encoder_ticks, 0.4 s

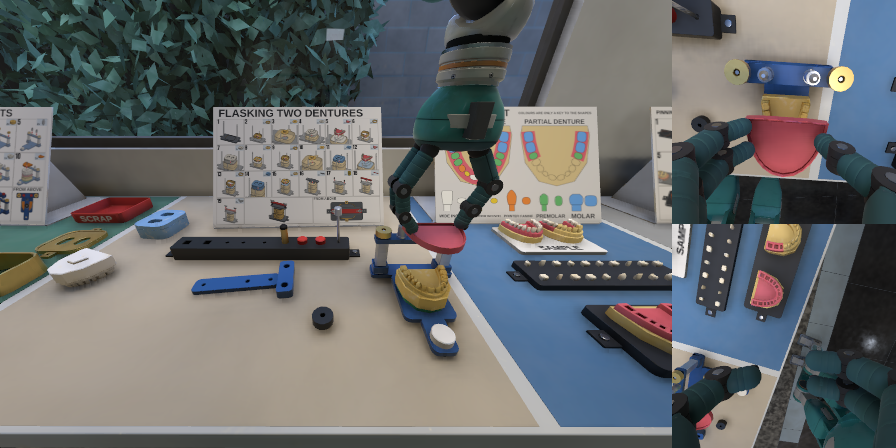R joints 67 100 -49 124 -74 90 22, 333 -360 1041, 0 0 -100, -93 -36 0, 34, tips 0 -27 130, 12 25 130, -12 25 131. L joints 103 8 -83 58 -82 83 -19, 461 -130 939, -1 1 -100, 2 -100 -1, 53, tips 0 35 145, 12 -36 146, -12 -34 147. Torso joints 485. Base. Head 0 28. Camera 199 0 1069, 88 0 -47, 0 -100 0
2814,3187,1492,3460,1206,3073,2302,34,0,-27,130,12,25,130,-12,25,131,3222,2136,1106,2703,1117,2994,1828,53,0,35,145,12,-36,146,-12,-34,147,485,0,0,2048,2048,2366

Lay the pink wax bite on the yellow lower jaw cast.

2815,3187,1492,3460,1206,3073,2303,35,0,-26,130,12,25,130,-12,25,131,3176,2115,1074,2692,1084,2945,1829,39,0,26,143,12,-29,146,-12,-26,145,485,0,0,2048,2048,2366
